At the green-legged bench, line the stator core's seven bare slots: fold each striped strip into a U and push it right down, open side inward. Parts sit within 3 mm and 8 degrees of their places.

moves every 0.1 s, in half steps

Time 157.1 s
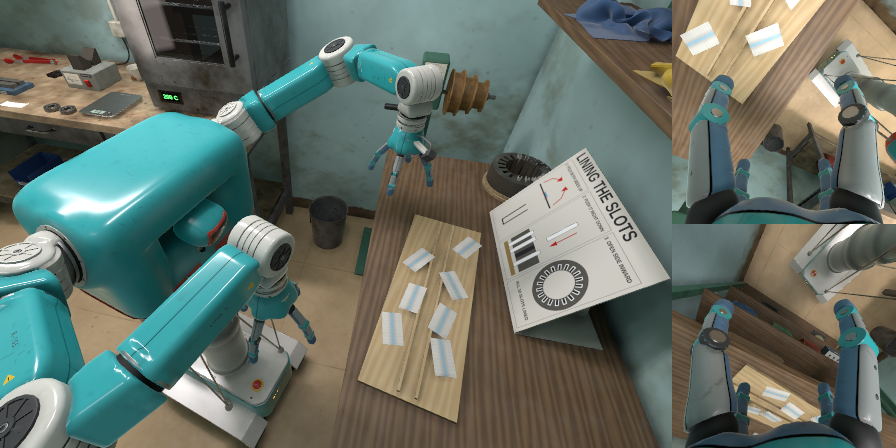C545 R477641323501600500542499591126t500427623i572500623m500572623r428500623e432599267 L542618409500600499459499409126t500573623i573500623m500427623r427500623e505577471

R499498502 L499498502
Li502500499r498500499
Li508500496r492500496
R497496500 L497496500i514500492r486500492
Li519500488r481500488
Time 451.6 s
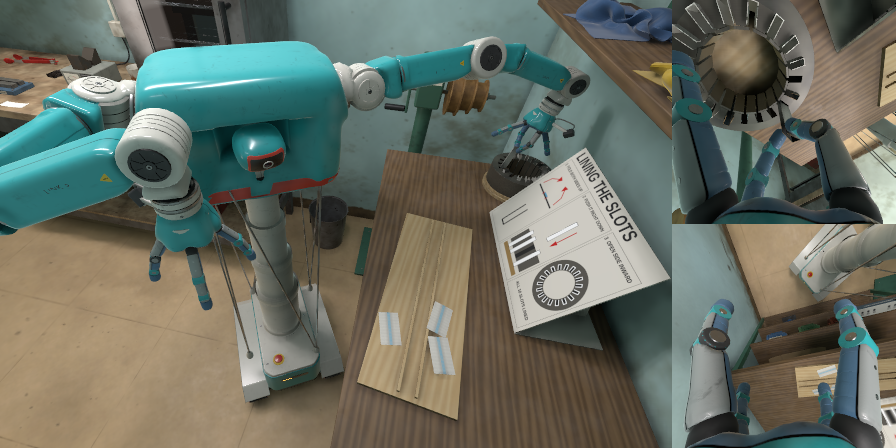C545 R451606329500600500595500531126t500427623i572500623m500572623r428500623e382575324 L649638475473596495495494400003t500511624i598500606m500495623r401500606e593572470

L496502502501500496500
L496502502499500494500
L497502503
L499500502
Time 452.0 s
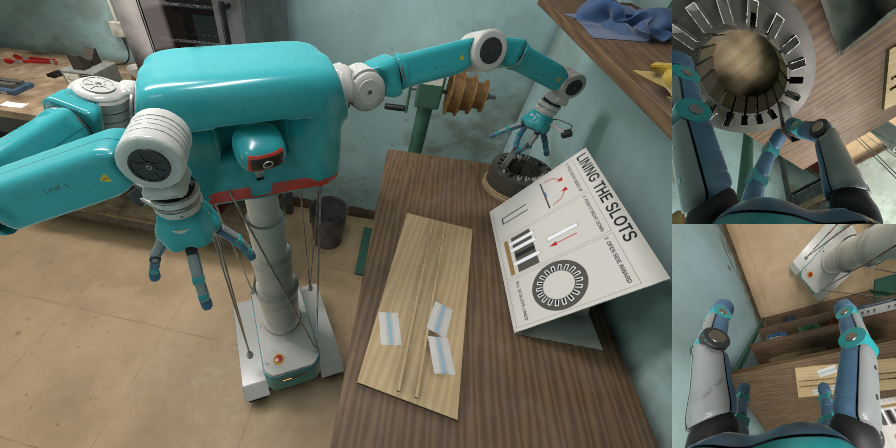C545 R451606329500600500595500531126t500427623i572500623m500572623r428500623e382575324 L648639475476597495495494400003t500511624i598500606m500495623r401500606e592568471

hold
hold
hold
L497502500500500497500
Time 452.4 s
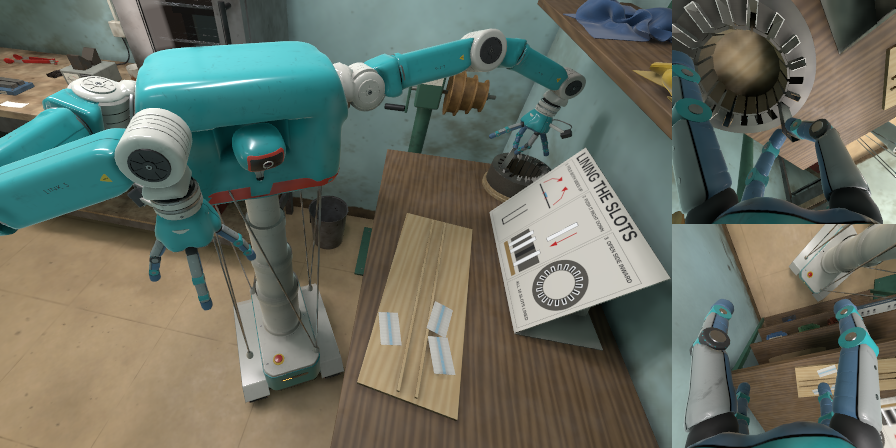C545 R451606329500600500595500531126t500427623i572500623m500572623r428500623e382575324 L648639475476597495495494400003t500511624i598500606m500495623r401500606e592568471

L497508500499500494500
L494510501500500490500
L492512501499500489500
L490514502499500489500
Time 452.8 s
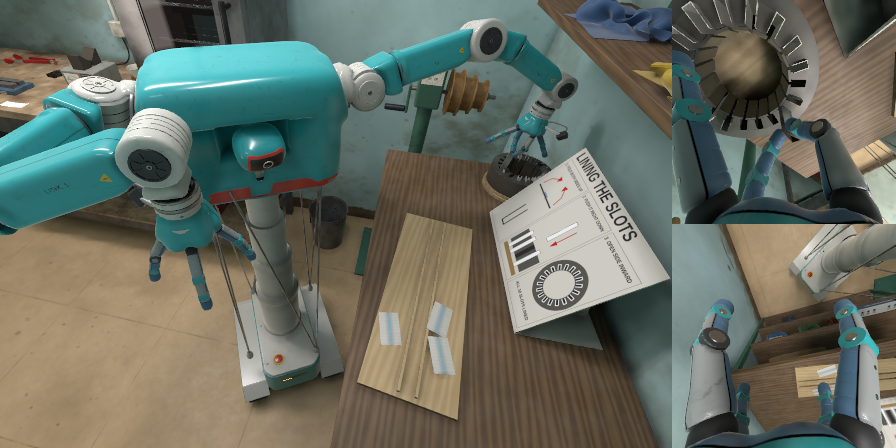C545 R451606329500600500595500531126t500427623i572500623m500572623r428500623e382575324 L647642475483598495495494400003t500511624i598500606m500495623r401500606e590562472

L490518502500500490500
L493520502499500492500
L496518502499500494500
L496518502
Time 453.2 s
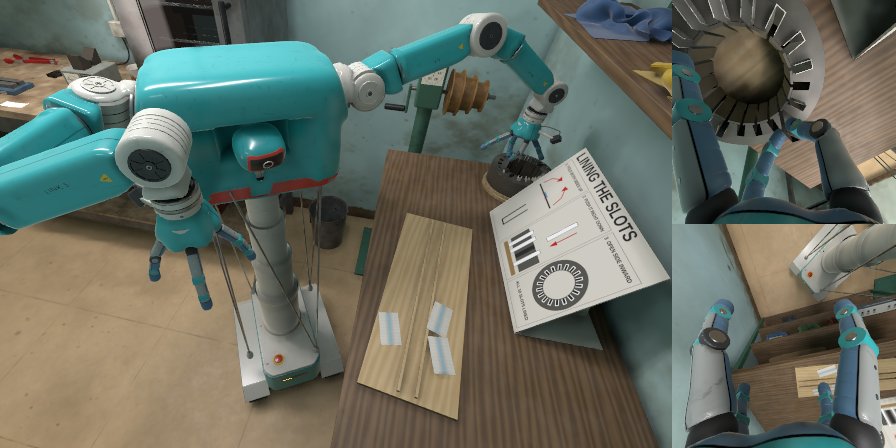C545 R451606329500600500595500531126t500427623i572500623m500572623r428500623e382575324 L646647475488599495494494400003t500511624i598500606m500495623r401500606e589559473

L499516502
L500510500
L500502500
hold
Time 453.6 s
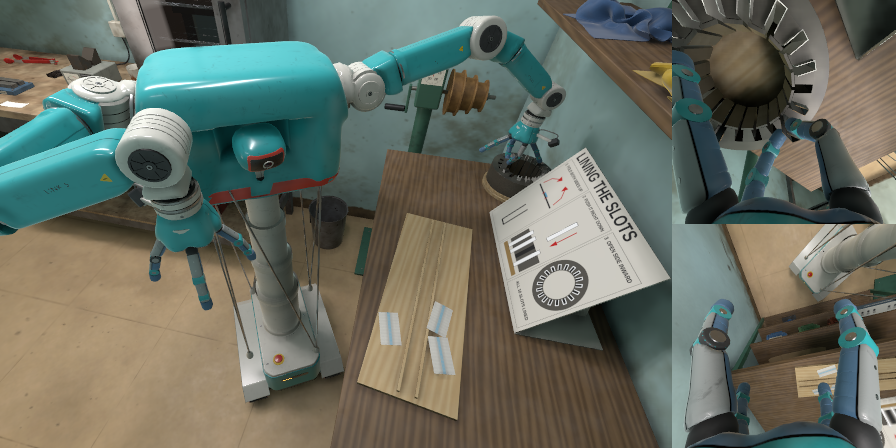C545 R451606329500600500595500531126t500427623i572500623m500572623r428500623e382575324 L646649475488599495494494400003t500511624i598500606m500495623r401500606e589561473

hold
hold
L501498498t500501500i498500502m500493501r502500503
L500498497t500503500m500491501
L498498496
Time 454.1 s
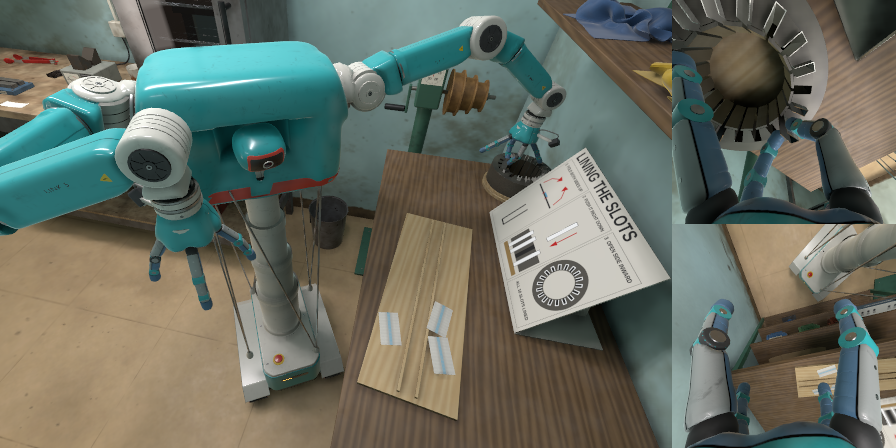C545 R451606329500600500595500531126t500427623i572500623m500572623r428500623e382575324 L646649475488599495494494400007t500512624i598500607m500492623r402500606e589561473

L498496499m500496500
L499488502r499500499
L500482503
L499480502
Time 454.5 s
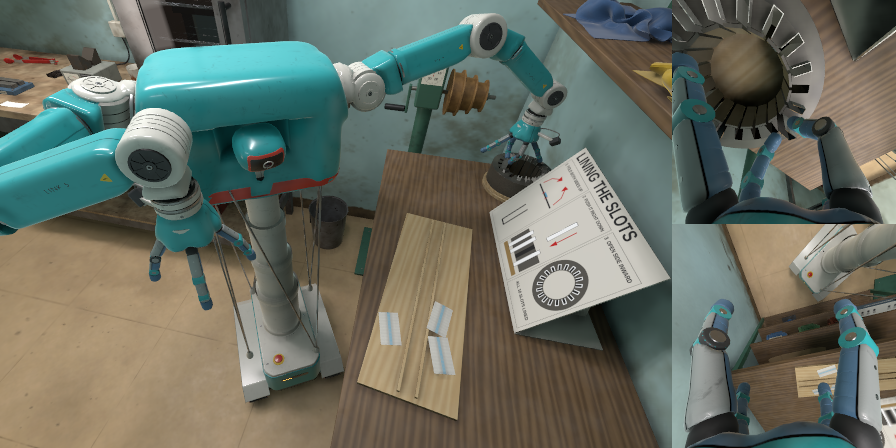C545 R451606329500600500595500531126t500427623i572500623m500572623r428500623e382575324 L646647475488599495494494400014t500514624i596500608m500486623r405500610e589559473

L499482502501500498500
L493486505514500499500
L488488511527500499500
L484488513534500500500
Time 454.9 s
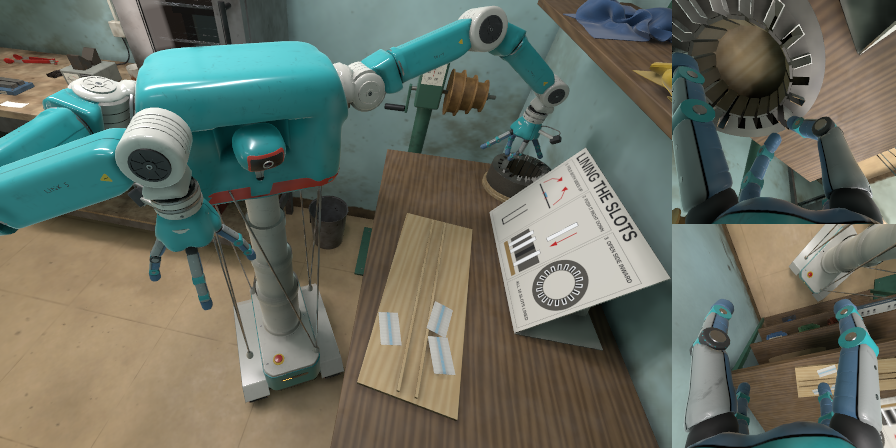C545 R451606329500600500595500531126t500427623i572500623m500572623r428500623e382575324 L645644476489599505494505400015t500514624i596500608m500486623r405500609e588555472

L487490513531500500500
L492502506520500501500
L497514503
L499522502
